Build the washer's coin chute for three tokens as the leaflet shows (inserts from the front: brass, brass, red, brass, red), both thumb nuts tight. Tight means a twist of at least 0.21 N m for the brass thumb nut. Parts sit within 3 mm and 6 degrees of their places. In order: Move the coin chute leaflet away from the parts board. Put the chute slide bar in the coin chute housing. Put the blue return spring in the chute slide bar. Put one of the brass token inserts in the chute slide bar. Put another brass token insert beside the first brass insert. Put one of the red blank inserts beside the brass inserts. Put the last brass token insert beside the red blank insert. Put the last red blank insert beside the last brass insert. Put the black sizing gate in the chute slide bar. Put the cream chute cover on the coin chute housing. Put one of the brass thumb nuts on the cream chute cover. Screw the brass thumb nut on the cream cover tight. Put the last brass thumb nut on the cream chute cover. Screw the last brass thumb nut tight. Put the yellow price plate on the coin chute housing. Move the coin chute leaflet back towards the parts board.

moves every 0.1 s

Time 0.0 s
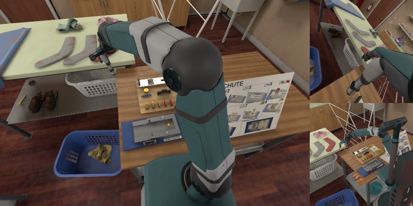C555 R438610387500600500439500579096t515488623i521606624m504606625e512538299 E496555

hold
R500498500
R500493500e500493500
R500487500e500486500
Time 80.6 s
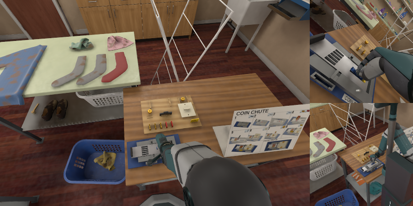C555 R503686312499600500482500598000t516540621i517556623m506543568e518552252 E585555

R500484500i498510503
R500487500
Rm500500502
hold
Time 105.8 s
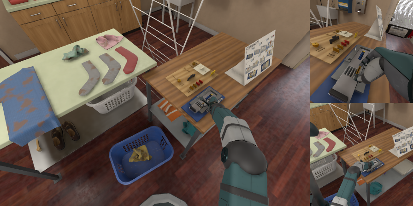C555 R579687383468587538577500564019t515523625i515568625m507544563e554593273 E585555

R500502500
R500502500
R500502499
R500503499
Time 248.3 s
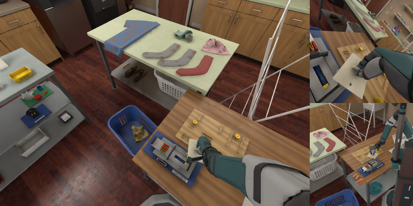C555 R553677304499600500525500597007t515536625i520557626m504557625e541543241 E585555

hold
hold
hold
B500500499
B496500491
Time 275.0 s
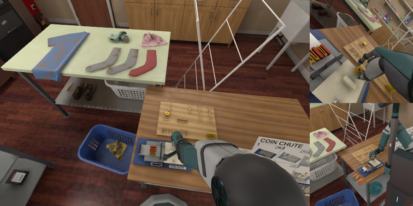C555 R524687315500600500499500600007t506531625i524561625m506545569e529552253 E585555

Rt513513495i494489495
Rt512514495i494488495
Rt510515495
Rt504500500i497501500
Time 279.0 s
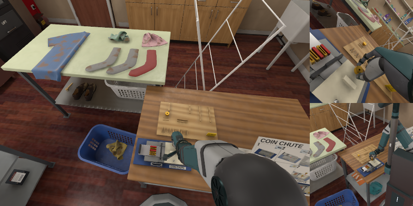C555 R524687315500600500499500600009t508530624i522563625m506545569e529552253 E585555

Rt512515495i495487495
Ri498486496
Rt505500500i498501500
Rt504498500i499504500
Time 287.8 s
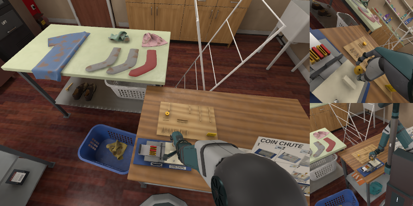C555 R524687315500600500499500600009t500530625i530563625m506545569e529552254 E585555

Rt507512499i496488498
Rt511514498i493486496
Rt512509499i494490497
Rt512508499
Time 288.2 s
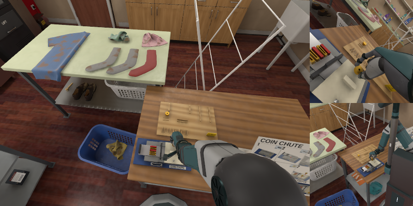C555 R524687315500600500499500600001t502535624i529558625m506545569e529552254 E585555

Rt512508498i493491496
Rt513510497i493491495
Rt513511496i493491495
Rt513512496i493490495
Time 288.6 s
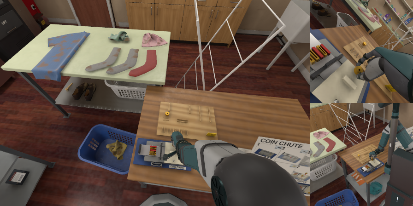C555 R524687315500600500499500600007t506531624i524561625m506545569e529552254 E585555

Rt513513496i494489496
Ri495488496
Rt510516495
Rt504500499i498502500
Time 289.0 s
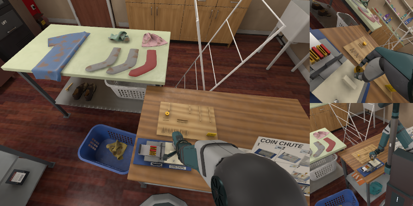C555 R524687315500600500499500600011t515529625i516564625m506545569e529553254 E585555

Rt502497499i499504500
Rt501496500i499505500
Rt497497500i503503500
Rt490500500i510500500
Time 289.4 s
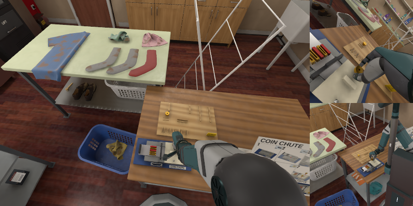C555 R524687315500600500499500600017t516525624i515569625m507545569e529552254 E585555

Rt484505500i515495500
Rt485508500i514493500
Rt493509500i507492499
Rt503512499i498489498
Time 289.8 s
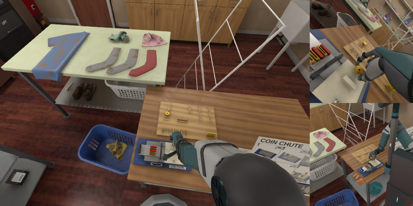C555 R524687315500600500499500600007t499531624i532562625m506545569e529552254 E585555

Rt510514498i493486496
Rt513509499i493489497
Ri494491497
Rt512508499i494491497
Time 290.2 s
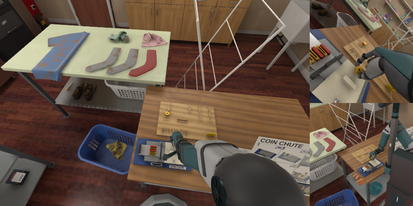C555 R524687315500600500499500600003t503534624i528559625m506545569e529552254 E585555

Rt512510498i493491496
Rt513511497
Rt514512496i494490495
Rt514513495i494489495
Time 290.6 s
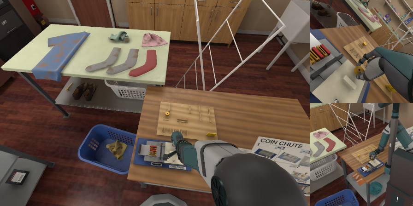C555 R524687315500600500499500600008t506531625i523562625m506545569e529552254 E585555

Rt513514495i494488495
Rt512515495
Rt506501500i497501500
Rt504499499i499503500
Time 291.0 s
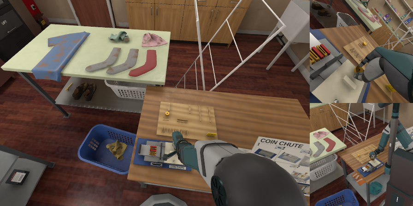C555 R524687315500600500499500600012t515528625i515565625m506545569e529553254 E585555

Rt502497499i499505500
Rt499497500i501503500
Rt492499500i507501500
Rt486503500i513497500
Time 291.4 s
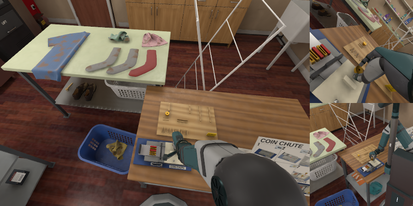C555 R524687315500600500499500600017t514525624i517569625m506545569e529552254 E585555

Rt484507500i515493500
Rt490509500i510492500
Rt499511500i501490499
Rt507513499i494488497
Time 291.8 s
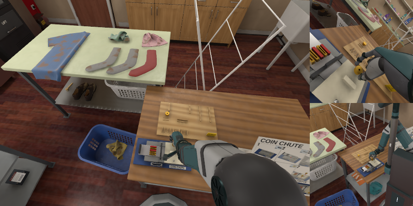C555 R524687315500600500499500600007t500532624i532562625m506545569e529552254 E585555

Rt511514498i492486496
R500500500t512509499i494490497
Rt512509498i494490496
Rt513509498
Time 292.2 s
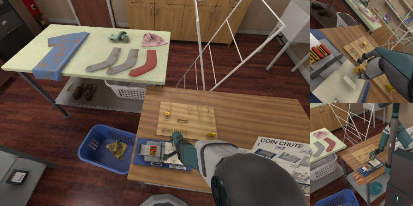C555 R524687315500600500499500600004t502534625i528559625m506545569e529552254 E585555

Rt513510497i493490495
Rt514511496i493490495
Rt514512496i493489495
Rt513514495i494488495
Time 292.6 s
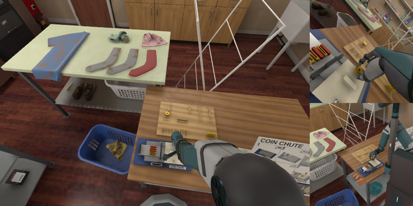C555 R524687315500600500499500600010t508529624i522563625m506545569e529553254 E585555

Rt512515495
Ri498486496
Rt505500500i498501500
Rt503497500i499504500
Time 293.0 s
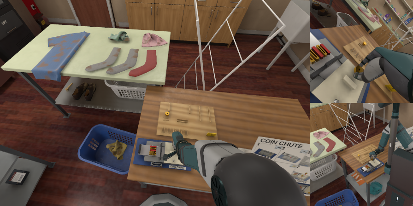C555 R524687315500600500499500600012t516528624i515565625m506545569e529553254 E585555

Rt501496500i500504500
R500500500t496498500i505503500
Rt488502500i511499500
Rt483506500i515494500
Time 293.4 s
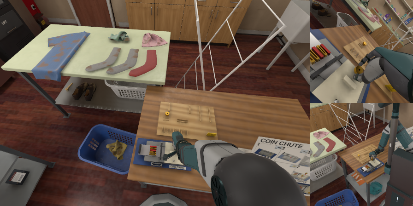C555 R524687315500600500499500600017t512525625i520569625m506545569e529553254 E585555

Rt486508500i513492500
Rt495509499i505491499
Rt505512499i497489498
Rt511514498i492486496
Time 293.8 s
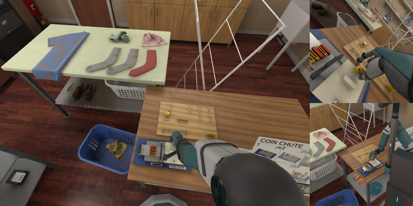C555 R524687315500600500499500600003t500534624i531558625m506545569e529553254 E585555

Rt512509500i493490497
Rt512508499
Rt512509498i494491496
Rt513510497i494491495
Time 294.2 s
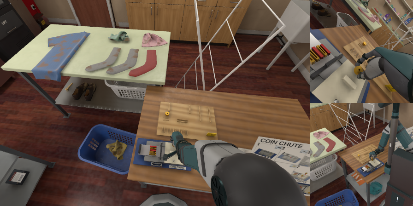C555 R524687315500600500499500600004t504533625i527559625m506545569e529553254 E585555

Rt513511496i494491495
Rt513512496i493490495
Rt513513496i494489496
Ri495488496
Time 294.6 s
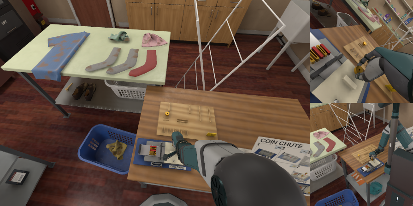C555 R524687315500600500499500600010t511529625i520563625m506545569e529553254 E585555

Rt510515495
Rt504500499i497501500
Rt503497499i498504500
Rt502496500i498505500
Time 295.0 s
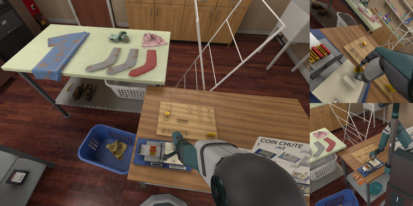C555 R524687315500600500499500600014t516527624i515566625m506545569e529553254 E585555

Rt498497500i502504500
Rt491500500i509501500
Rt485504500i514496500
Rt484508500i514493500
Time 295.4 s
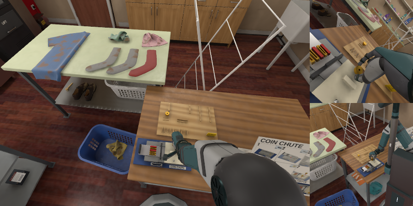C555 R524687315500600500499500600016t508526624i524568625m506545569e529553254 E585555

Rt491509500i508492500
Rt501511499i500490498
Rt510514498i494487496
Rt511513498i492487496
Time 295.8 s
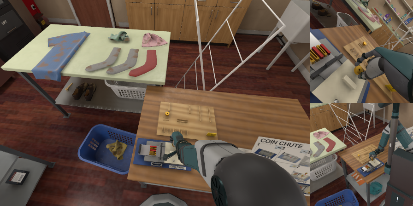C555 R524687315500600500499500600001t501535624i530558624m506545569e529553254 E585555

Rt512508499i494491497
Rt512508499i494491497
Rt513509498i494491496
Rt513510497i494491496
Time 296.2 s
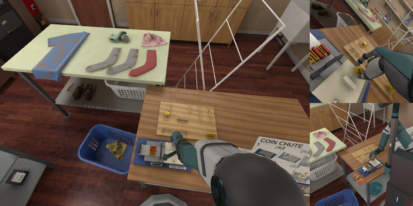C555 R524687315500600500499500600005t504533625i526560625m506545569e529553254 E585555

Rt514511496i494490495
Ri494489495
Rt513514495i494488495
hold
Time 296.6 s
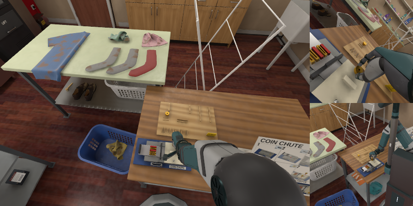C555 R524687315500600500499500600010t509529624i520563625m506545569e529553254 E585555

Rt510516495i499487496
Rt504499499i498503500
Rt503496499i499505500
Rt501497500i500505500
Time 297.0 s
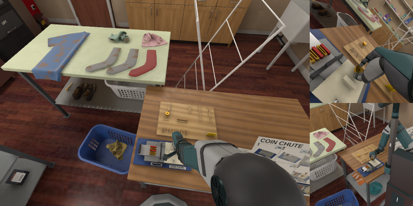C555 R524687315500600500499500600014t516526624i515567625m506545569e529553254 E585555

Rt494498500i506502500
Rt487502500i512498500
Rt484507500i515494500
Rt488509500i511492500
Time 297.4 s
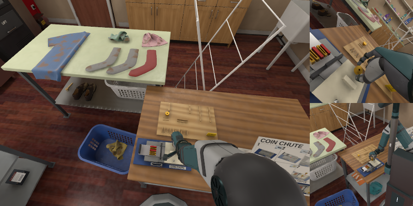C555 R524687315500600500499500600014t505527624i527567625m506545569e529553254 E585555

Rt497510500i503491499
Rt506512499i495488497
Rt511514498i492486496
Rt513509499i494490497
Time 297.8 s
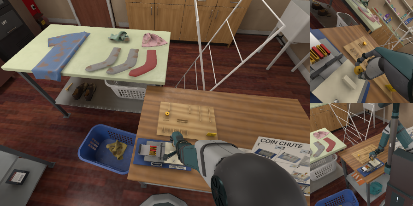C555 R524687315500600500499500600002t501535624i529559625m506545569e529553254 E585555

hold
Rt512509498i494491496
Rt513510497i493490495
Rt514511496i493490495
